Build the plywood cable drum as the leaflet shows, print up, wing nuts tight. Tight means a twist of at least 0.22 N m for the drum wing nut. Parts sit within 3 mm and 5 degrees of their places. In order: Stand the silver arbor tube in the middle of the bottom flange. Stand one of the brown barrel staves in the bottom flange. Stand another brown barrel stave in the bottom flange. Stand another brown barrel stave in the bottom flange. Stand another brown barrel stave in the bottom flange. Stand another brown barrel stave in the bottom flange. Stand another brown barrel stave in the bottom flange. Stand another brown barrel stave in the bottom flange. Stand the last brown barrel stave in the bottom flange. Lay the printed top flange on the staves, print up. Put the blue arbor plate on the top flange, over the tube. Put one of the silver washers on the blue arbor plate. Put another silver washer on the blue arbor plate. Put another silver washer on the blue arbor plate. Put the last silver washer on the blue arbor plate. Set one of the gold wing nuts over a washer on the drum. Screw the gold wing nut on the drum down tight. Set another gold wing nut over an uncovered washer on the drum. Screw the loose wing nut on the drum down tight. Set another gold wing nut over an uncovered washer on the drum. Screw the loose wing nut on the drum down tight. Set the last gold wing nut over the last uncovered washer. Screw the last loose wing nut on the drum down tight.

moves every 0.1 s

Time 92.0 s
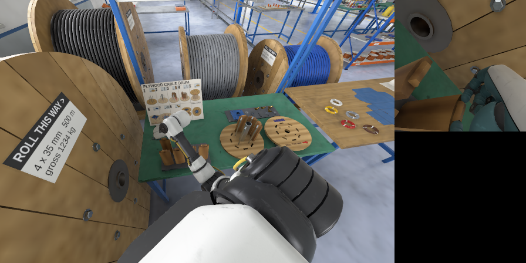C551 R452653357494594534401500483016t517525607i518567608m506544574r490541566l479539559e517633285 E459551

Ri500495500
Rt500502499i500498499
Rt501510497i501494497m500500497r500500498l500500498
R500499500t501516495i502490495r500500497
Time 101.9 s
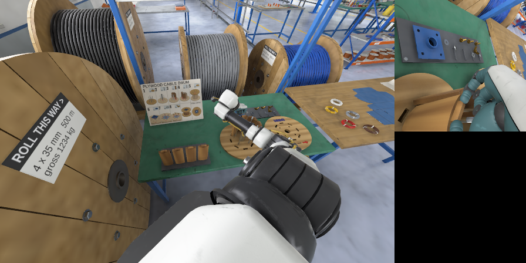C551 R559650393522596483561500580015t517526608i518566608m506545563r490543556l478542551e572606310 E459551

R500498500501500501500
hold
R501498499502500502500t502516492i502485492
R502499499502500504500
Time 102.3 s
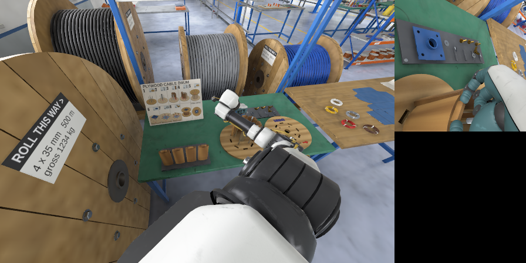C551 R560650393521597484561500580015t517526608i518566608m506545563r490543556l478542551e574605310 E459551

R502498500503500505500
R502498500503500505500
R501498500502500504500
hold
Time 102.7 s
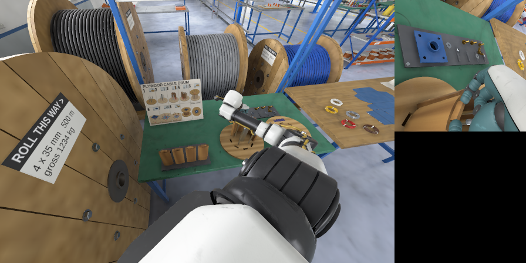C551 R560650394514598487561502580015t518526607i517566608m506545563r490543556l478542551e581598310 E459551

hold
hold
R499499499500499501500
R500499499501498501500
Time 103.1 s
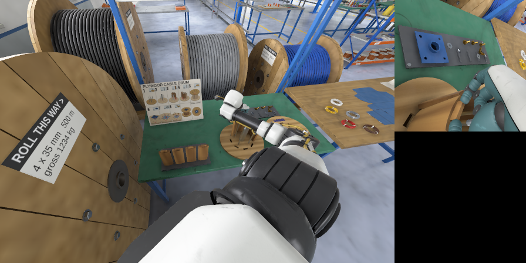C551 R560650394513598488560502580015t519526607i517566608m506545563r490543556l478542551e582597310 E459551

R500498499502498502500
R500498499502497502500
R499498499502497503500
R499498498501497503500
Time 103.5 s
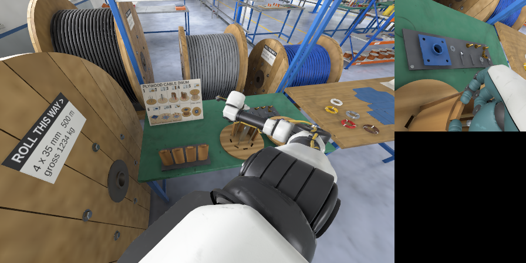C551 R560650394510599491557502582015t519526607i517566608m506545563r490543556l478542551e586590310 E459551

R498498498501497502500t499516492
R498498499501498502500
hold
hold
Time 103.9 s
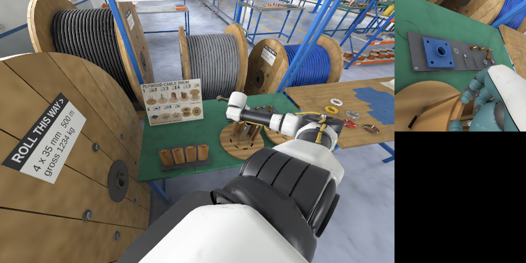C551 R560650394508599492554502584015t518526607i517566608m506545563r490543556l478542551e589581312 E459551

hold
hold
hold
R500498499
hold
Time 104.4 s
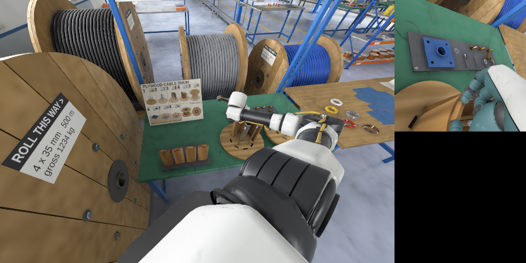C551 R560650394508599492554503584015t518526607i517566608m506545563r490543556l478542551e590581312 E459551

R500498500
hold
hold
hold
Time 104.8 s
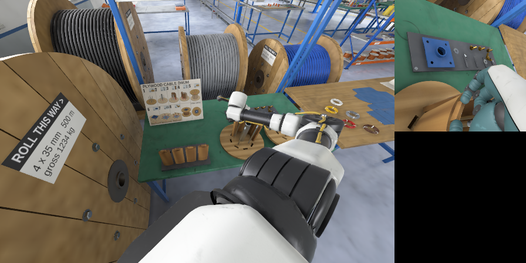C551 R560650394508599492555503584015t518526607i517566608m506545563r490543556l478542551e589582311 E459551

R498497499
R498496500
R496495501
R495494502
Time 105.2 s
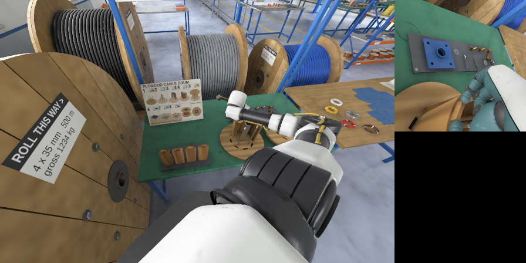C551 R559649394508599492555503584015t517526607i517566608m506545563r490543556l478542551e589583311 E459551

R494494503
R495494503
R496496502
R497496501
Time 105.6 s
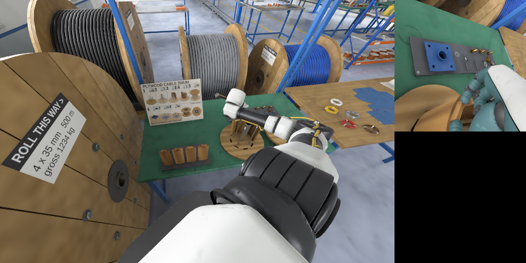C551 R558648396508599492555503584015t517526607i517566608m506545563r490543556l478542551e586588311 E459551

hold
hold
hold
R499498500
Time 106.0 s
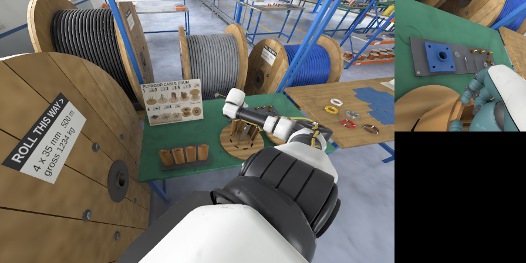C551 R557647396508599492554503584015t517526607i517566608m506545563r490543556l478542551e586589311 E459551

R497498501 B498500500
R495498503 B495499500
R494498504 B492499500
R493498505 B489499501
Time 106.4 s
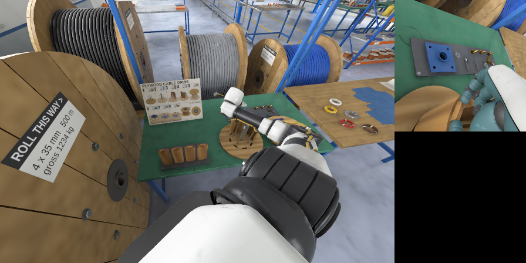C552 R556647398508599492555503584015t517526607i517566608m506545563r490543556l478542551e583594311 E459551

R492498506 B487499501
R490497507 B486498501
R490498508 B486498500
R489499510 B486498500
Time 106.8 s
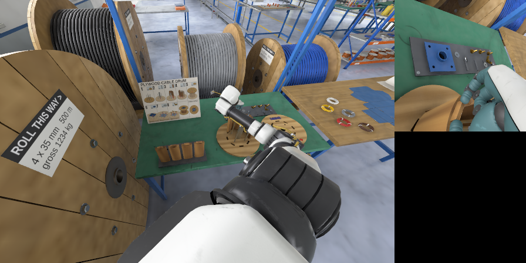C551 R551647402508599492554503584015t517526607i517566608m506545563r490543556l478542551e573603313 E459551

R488499510 B486498501
R489498508 B486498501
R490498507 B488499500
R492498506t499516492i503484491 B490499500
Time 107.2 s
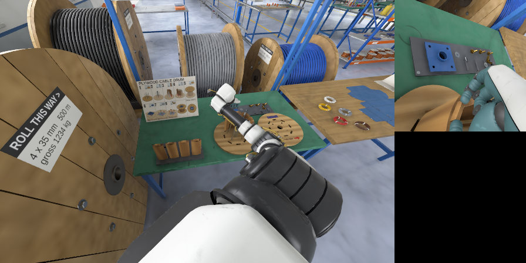C551 R547647405508599492554503584015t517526607i517566608m506545563r490543556l478542551e564608315 E459551

R492498505 B491499501
R494499504 B494499501
B497500500
hold
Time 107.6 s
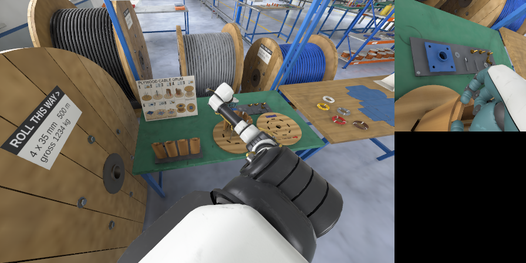C551 R546648407508599492555503584015t516526607i517566608m506545563r490543556l478542551e560610315 E459551

R498498500
hold
hold
hold
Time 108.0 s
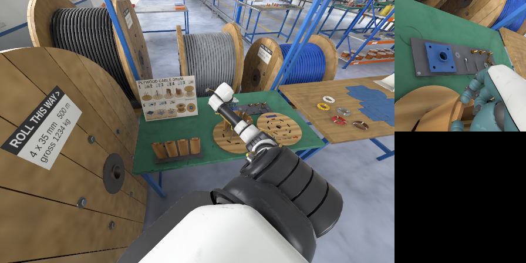C551 R546647407508599492554502584015t516526607i517566608m506545563r490543556l478542551e560610315 E459551

R500498498
R501499498501501501500
R502500497502502502500
R503500496503503502500
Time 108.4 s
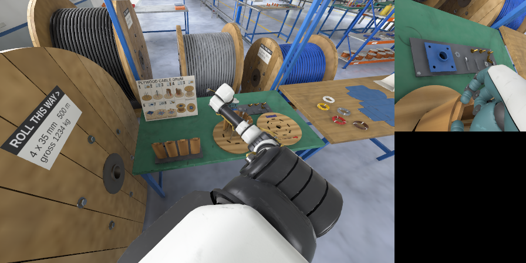C551 R546648406506600494556502583015t516526607i517566608m506545563r490543556l478542551e562609314 E459551

R504501495503504503500
R504502495503504503500
R504501496503504503500
R503500496503504503500
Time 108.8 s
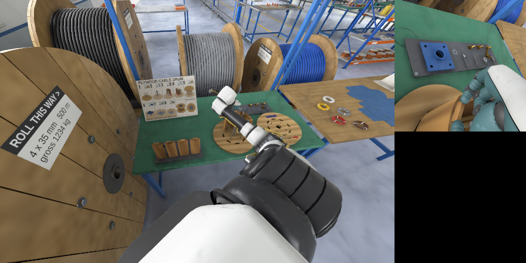C551 R548649405501600498561501579015t516526607i517566608m506545563r490543556l478542551e567608313 E459551

R502500497
R501500497501501501500
R500499498501501501500
hold
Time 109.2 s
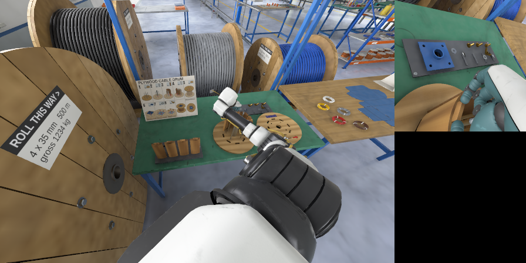C551 R549650404499600500562501578015t516526607i517566608m506545563r490543556l478542551e569607311 E459551

hold
R499498500
hold
R499499500
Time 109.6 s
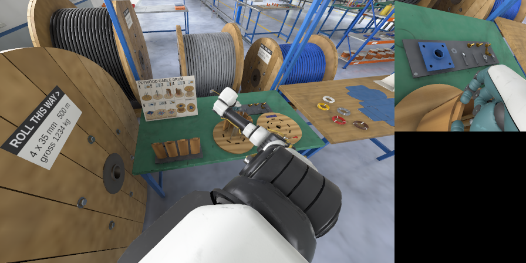C551 R548650405499600500562501578015t516526607i517566608m506545563r490543556l478542551e569607312 E459551

R499499500
R499500500
hold
R500501499
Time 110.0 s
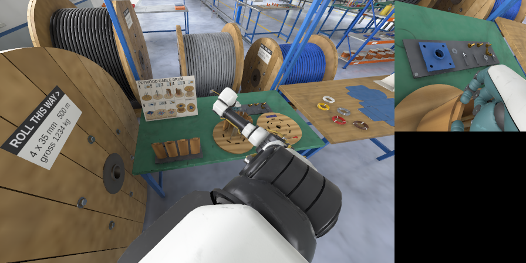C551 R548651405499600500562501578015t516526607i517566608m506545563r490543556l478542551e568608312 E459551

R500503499
R499504498
R499503498t502515492
R500503498501500500500
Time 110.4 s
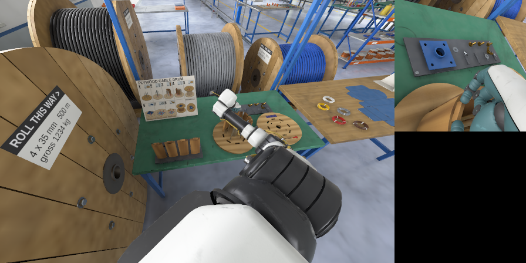C551 R548653405499600500562501578015t516526607i517566608m506545563r490543556l478542551e568609311 E459551

R500503498
R500502498
hold
R500502499
hold
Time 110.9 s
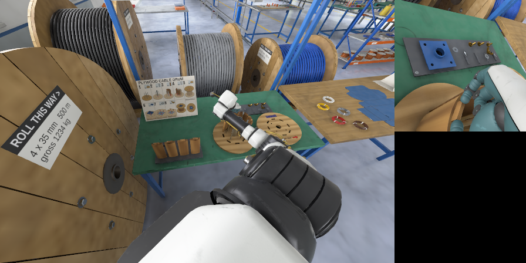C551 R549653405499600501562500578015t517526607i517566608m506545563r490543556l478542551e568609311 E459551

R499502499500500501500
hold
hold
R499499499t500508497i501491496
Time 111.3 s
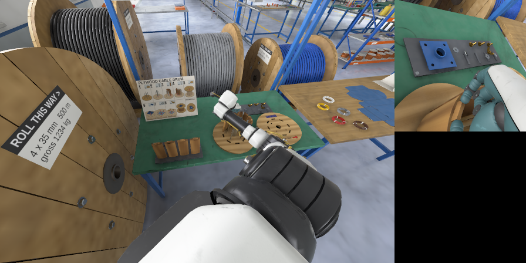C551 R549653405498600501562500578015t517526607i517566608m506545563r490543556l478542551e569609311 E459551

R499497499t499500500i500499500
Rt500498500i500502500
R499496499t500495500i500505500
R499494499t500495500
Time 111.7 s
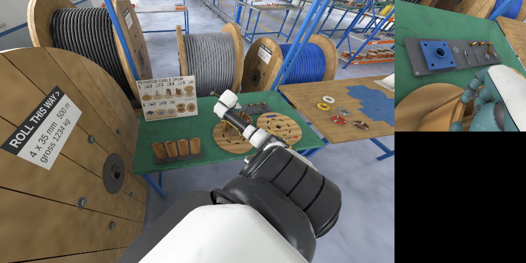C551 R549653405498600501562501578020t516522607i517569608m506545563r490543556l478542551e569608310 E459551

R499491499t500498500i499504500m500499504r500499504l500499503
R500487499t500500499m500499506r500499503
R500483499m500500506r500498507l501498506
R499481499m500500506r500499504
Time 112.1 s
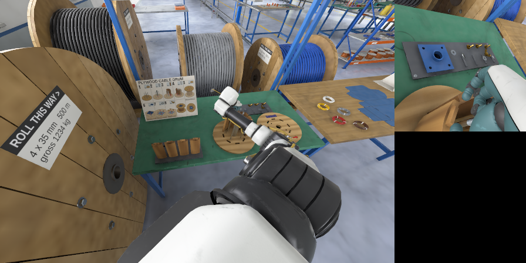C551 R549648405498600501562501578022t516521606i517572608m506544569r490541561l479540556e571606312 E459551

R499482499i500500499m500500506l500500503
R499485499r500500502l500500502
R500489499r500500502l500500502
Rr500500502
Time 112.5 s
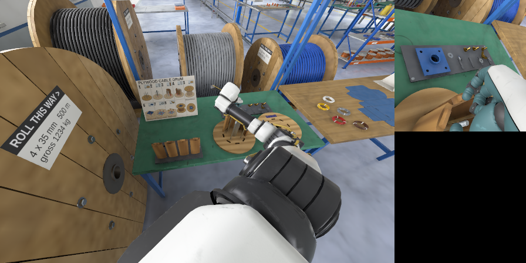C551 R549643405498600501562501578021t516521606i517572607m506544574r490541564l478539559e574602313 E459551

Rr500500502
hold
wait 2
R499498499
B499498499
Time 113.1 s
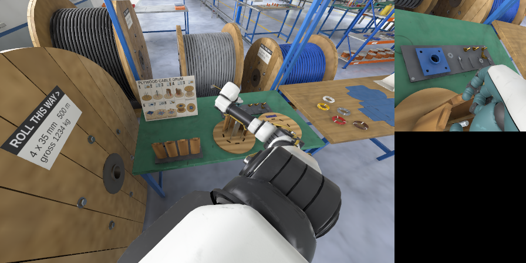C551 R549643405498600501562501578021t516521606i517572607m506544574r490541566l478540559e574602313 E459551

B495494494
B489487488
B483481483
B479477479
